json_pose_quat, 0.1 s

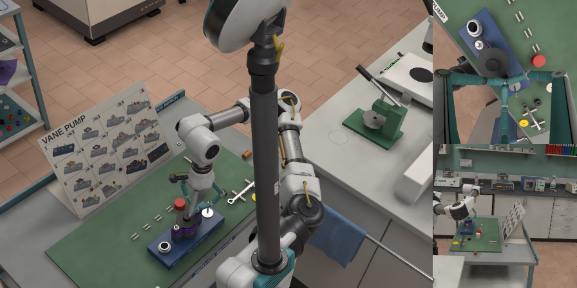R 368 -91 92, 0 8 -100, 46 -89 -8, 7, tips 0 -9 166, 9 5 167, -9 5 167. Camera -281 596 1375, 45 -53 -72, -73 -68 5
{"arm": {"position": [0.368, -0.091, 0.092], "rotation": [0.041, -0.971, -0.235, -0.008], "gripper": 0.007, "thumb": [0.000, -0.009, 0.166], "index": [0.009, 0.005, 0.167], "middle": [-0.009, 0.005, 0.167]}}

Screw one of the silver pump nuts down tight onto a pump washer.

{"arm": {"position": [0.368, -0.091, 0.091], "rotation": [0.043, -0.995, 0.086, 0.005], "gripper": 0.000, "thumb": [0.000, -0.006, 0.165], "index": [0.003, 0.002, 0.165], "middle": [-0.004, 0.002, 0.165]}}
